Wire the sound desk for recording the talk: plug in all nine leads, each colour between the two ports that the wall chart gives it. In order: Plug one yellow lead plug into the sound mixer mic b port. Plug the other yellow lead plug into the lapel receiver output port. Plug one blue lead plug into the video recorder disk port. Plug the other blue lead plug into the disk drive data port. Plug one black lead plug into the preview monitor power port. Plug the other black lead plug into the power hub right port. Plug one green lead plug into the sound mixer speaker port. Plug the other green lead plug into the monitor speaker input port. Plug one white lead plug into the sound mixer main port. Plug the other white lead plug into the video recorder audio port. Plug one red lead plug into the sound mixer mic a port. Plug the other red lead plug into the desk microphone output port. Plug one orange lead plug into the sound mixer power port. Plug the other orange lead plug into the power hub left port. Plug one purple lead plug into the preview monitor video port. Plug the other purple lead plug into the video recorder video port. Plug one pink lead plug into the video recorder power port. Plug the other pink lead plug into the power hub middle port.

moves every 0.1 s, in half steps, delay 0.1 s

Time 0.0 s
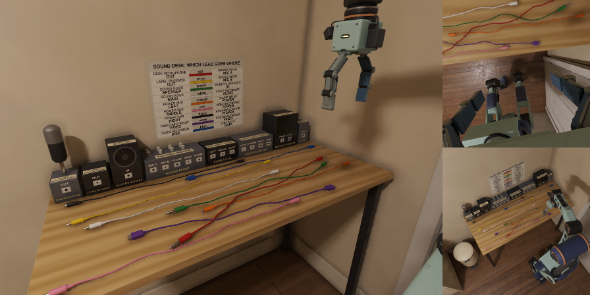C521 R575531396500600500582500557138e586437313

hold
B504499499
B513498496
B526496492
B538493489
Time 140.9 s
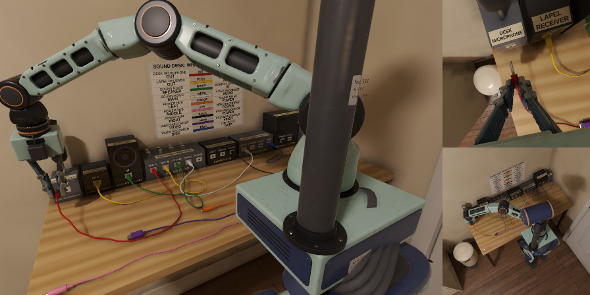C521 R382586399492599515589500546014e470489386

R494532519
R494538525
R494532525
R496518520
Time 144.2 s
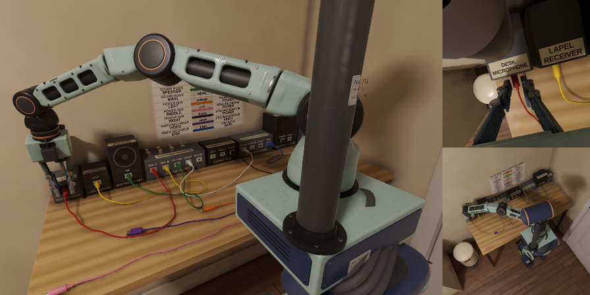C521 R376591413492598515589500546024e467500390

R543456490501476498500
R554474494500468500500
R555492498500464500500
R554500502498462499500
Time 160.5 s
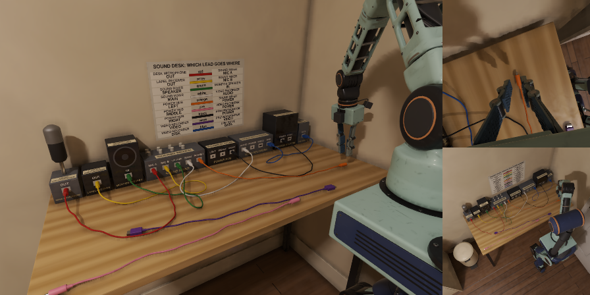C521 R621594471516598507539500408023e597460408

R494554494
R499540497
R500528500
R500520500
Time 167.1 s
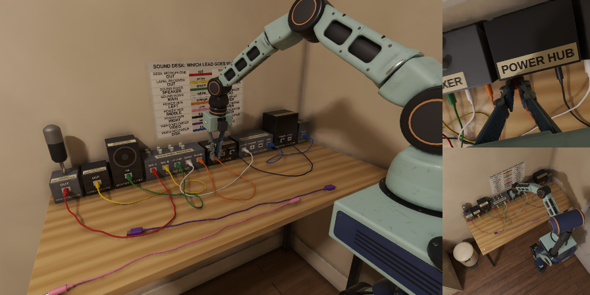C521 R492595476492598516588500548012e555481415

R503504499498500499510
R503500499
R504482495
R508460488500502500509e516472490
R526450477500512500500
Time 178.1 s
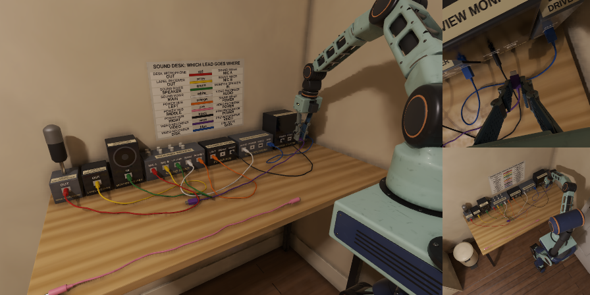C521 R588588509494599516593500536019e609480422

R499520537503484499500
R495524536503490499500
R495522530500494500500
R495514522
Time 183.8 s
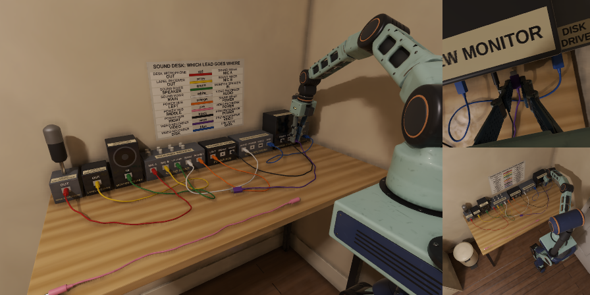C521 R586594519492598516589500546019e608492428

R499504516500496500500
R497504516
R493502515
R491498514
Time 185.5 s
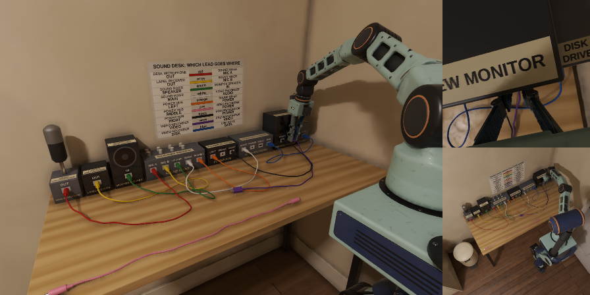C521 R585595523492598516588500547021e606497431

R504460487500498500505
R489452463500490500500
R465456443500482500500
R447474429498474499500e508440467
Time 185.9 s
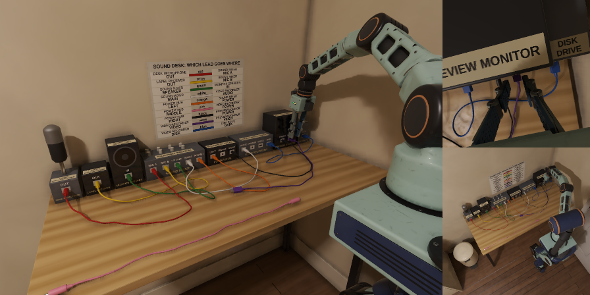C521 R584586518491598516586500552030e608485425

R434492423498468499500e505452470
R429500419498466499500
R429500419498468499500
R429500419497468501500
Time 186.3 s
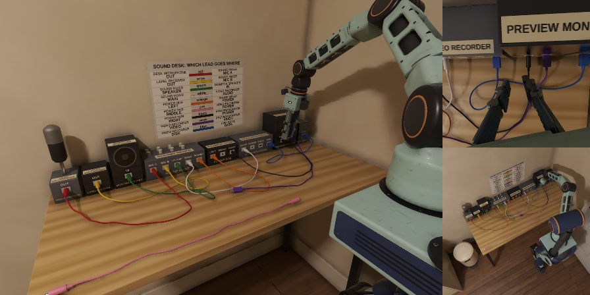C521 R569584501489598513571499570030e607475419

R431502418497468501500
R434502417497468501500
R434504417498468499500
R432504416500468500500e490480484
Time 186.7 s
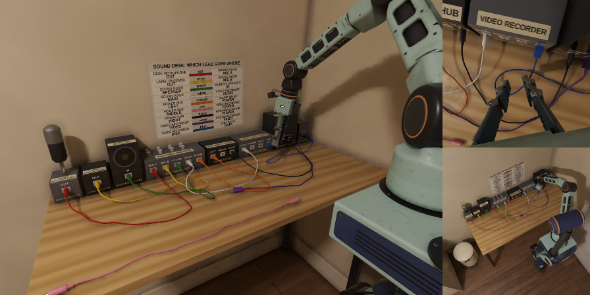C521 R554585483486599509552499585030e604468414

R434502417499468502500e490482486
R434502415497468501500e483484488
R433502414498466499500
R434504415498466499500
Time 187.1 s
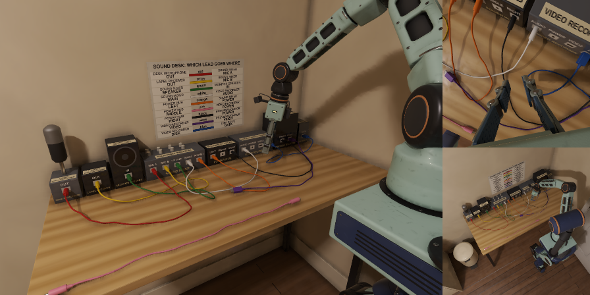C521 R539585464484599506529499596030e600464411

R436504415497468501500
R436504415499470502500
R434502415500468500500
R436502417498468499500
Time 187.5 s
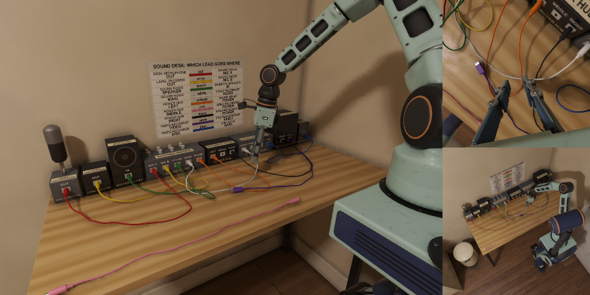C521 R525586445483598502505499600030e593461408

R438502422498470499500
R453502437500476500500e476504503
R464502453499482502500e484504503
R477502472497490501500e489504503
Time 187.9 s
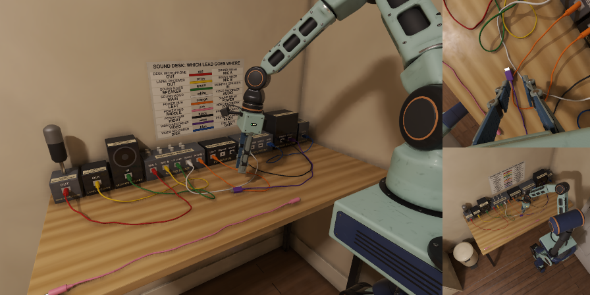C521 R513587430483599498485499599030e587461408

R488500486e495502503
R495500494500498500500
hold
hold
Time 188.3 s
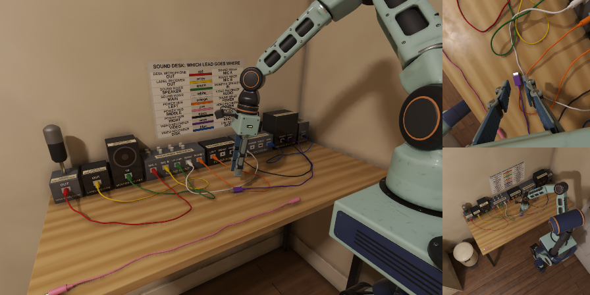C521 R511587427484599497481500598030e586461408

hold
R518510503499500502497
R538520506
R554532508499502502500
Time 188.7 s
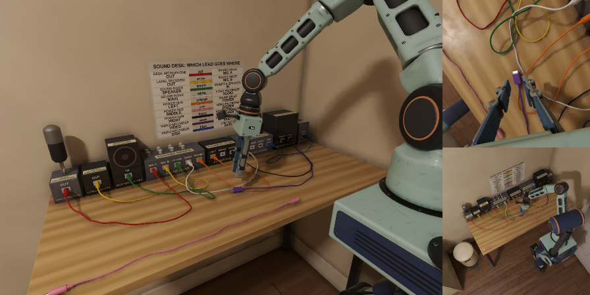C521 R515589428483598497481500598027e588461409

R558544510
R540554506
R516556503
R496542499
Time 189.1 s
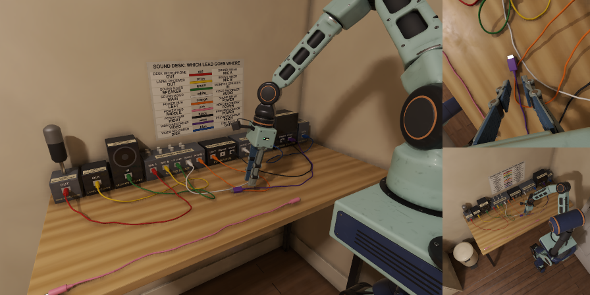C521 R523600429482598496482500598027e590465413

R486524498
R478510495
R474504496
R470500495
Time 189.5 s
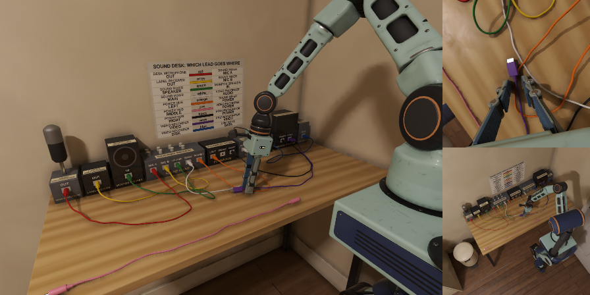C521 R519604428482598497482500598027e585467414

R471500493
R478504495
R490506499
R496506501500500500490
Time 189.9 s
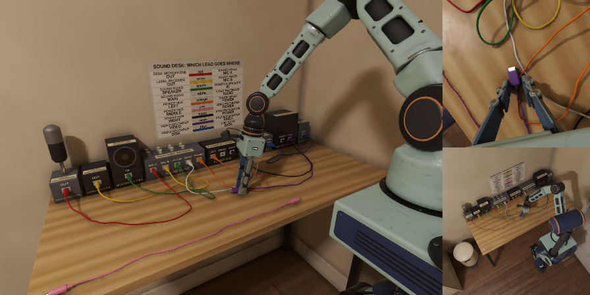C521 R514604427483598497482500598027e581468414

R496506499500500500490
R498506499500500500490
R498506499499500502490
R498506499499500502490
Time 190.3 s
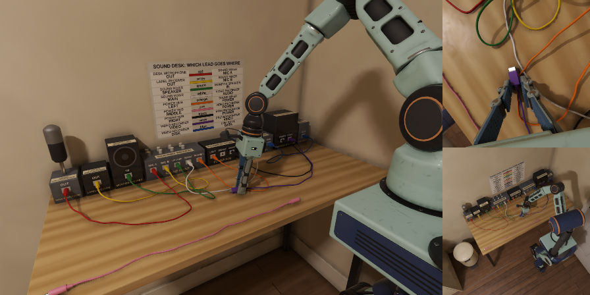C521 R514604427483598497482500598020e581468414

R498506499500500500490
hold
hold
R502484501
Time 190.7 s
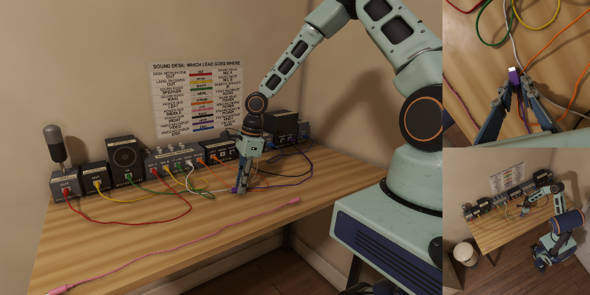C521 R514604428483599497482500598020e580468414

R506464502
R508454502
R506460502
R503476503
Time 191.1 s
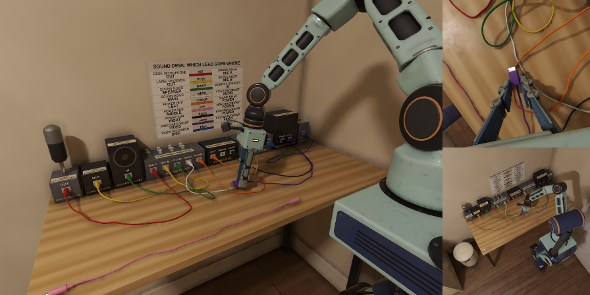C521 R515595428483599497482500598020e585464411

hold
hold
R500500500500500500490
R502498501500502500490
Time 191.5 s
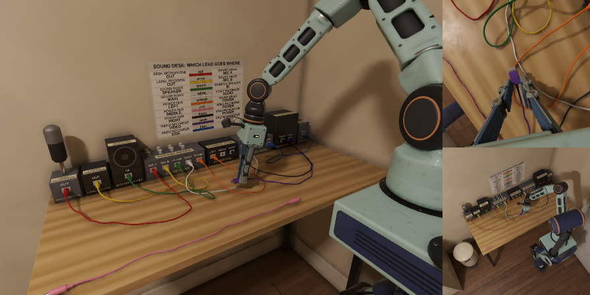C521 R515594428483598497482500598019e586463410

R510494507500508500490
R522486515500514500500
R534478525500522500500e531486487
R544476533498530499500e535482482
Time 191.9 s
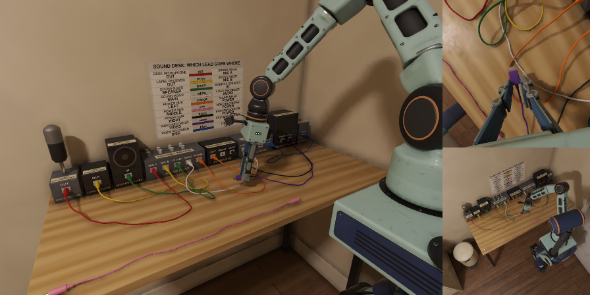C521 R520591431483598499492500600019e590461408

R551480537498536499500e530480478
R553486538500536500500
R555492540500536500500
R555498540500536500500
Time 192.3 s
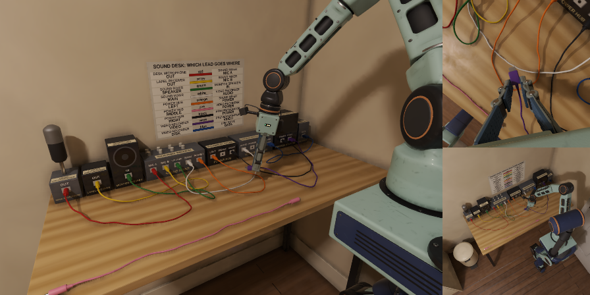C521 R532588439483598503520501598019e596457404

R554502542501536498500
R556504541501536498500
R556504541500536500500
R556504541500536500500
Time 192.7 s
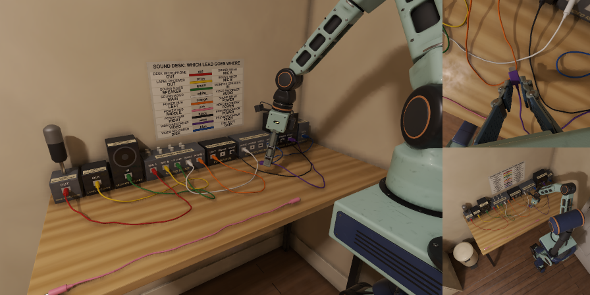C521 R544589448484598507546501589019e599456402

R556504541501536498500
R556504541501536498500
R555502540501536498500
R556504541501536498500
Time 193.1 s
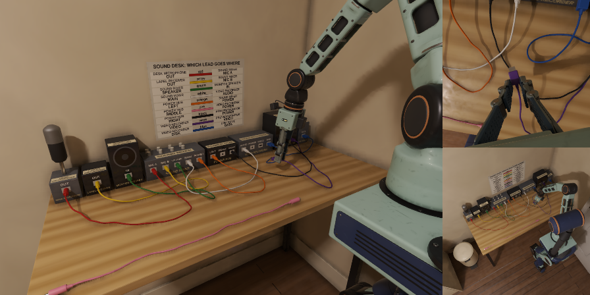C521 R556589457487599511569500573019e600456402

R553508538500534500500
R548514536502534501500
R537528528503528499500
R524540516501522498500
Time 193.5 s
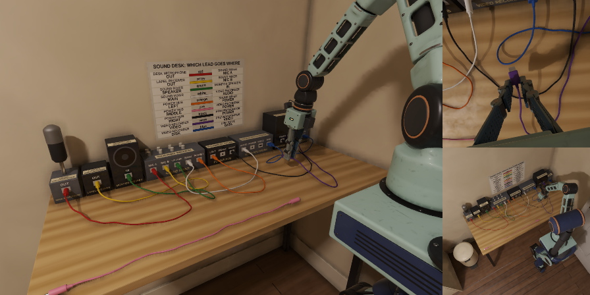C521 R567593465491598514584500554019e601458404

R512544508500516500500
R503540503500510500500
R500532500e494518519
R498524499500502500510
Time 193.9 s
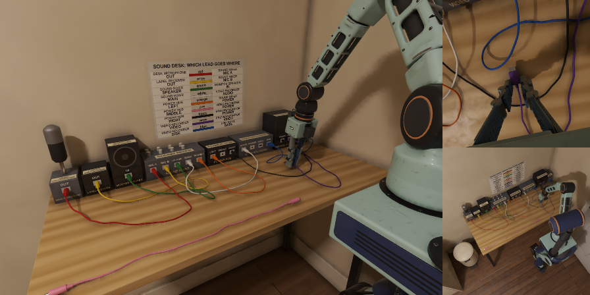C521 R568602466492599515588500547019e598462409

R500512500500502500508
R500502500500500500500
R501500498
R500500500
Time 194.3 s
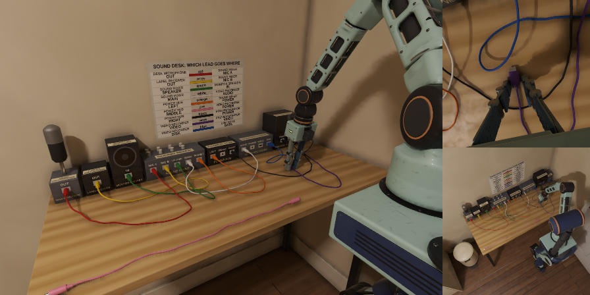C521 R568603466492599515589500546027e598463410

R496502505
R495504509
R495506509
R496508507
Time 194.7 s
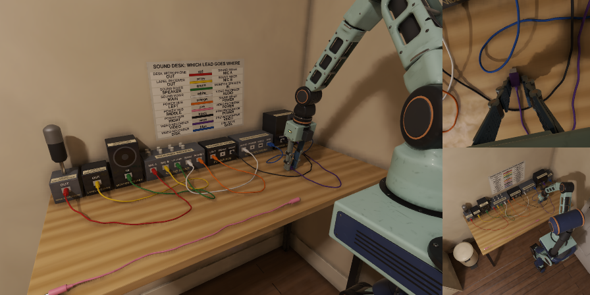C521 R568603467492599515589500546027e598464411

hold
R496508505502500501490
R496506505502500501490
R496506505501500503490
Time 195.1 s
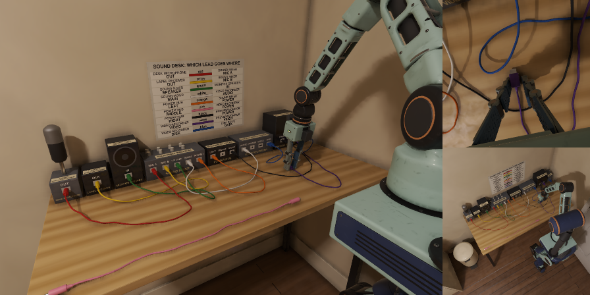C521 R567604467493599515589500546020e597464411

R499506502501500503480
hold
hold
hold
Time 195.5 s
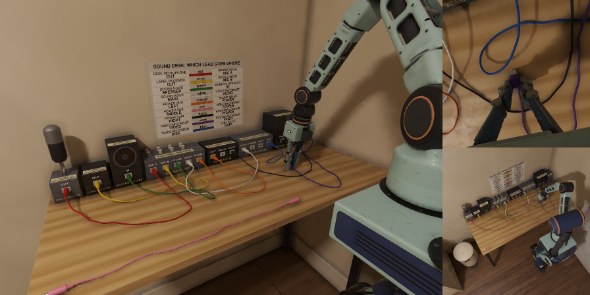C521 R567604467492598515589500546019e597464411

hold
R496488507
R492468512
R487446523
R477434535
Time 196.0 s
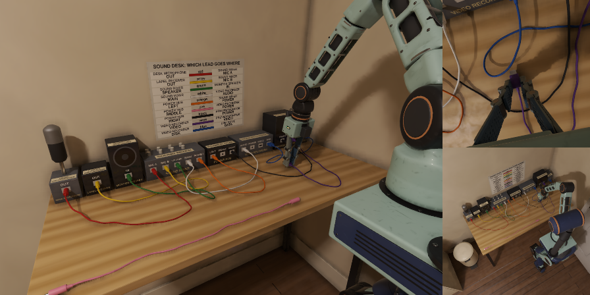C521 R565597470492598516589500546019e598462409

R462442553
R451462564
R444478573
R446490573
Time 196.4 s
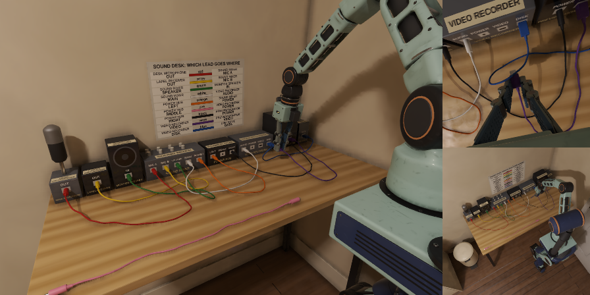C521 R556588484492599515589500546019e594465412

R457510564
R471526552
R484532539
R493528529
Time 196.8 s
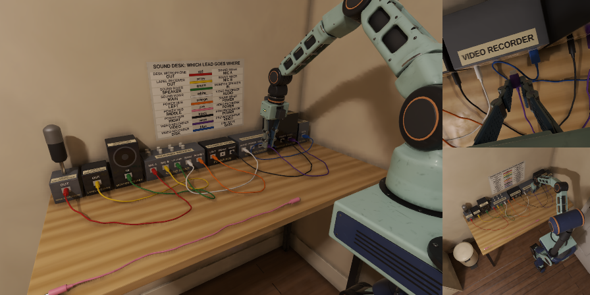C521 R549592495492599515589500546019e589475420

R498518520
R498508512
hold
R499500502
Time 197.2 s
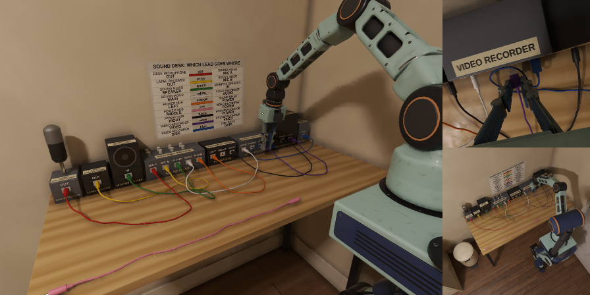C521 R548594498492598515589500546019e589478422

Re507504504
hold
hold
R500504508
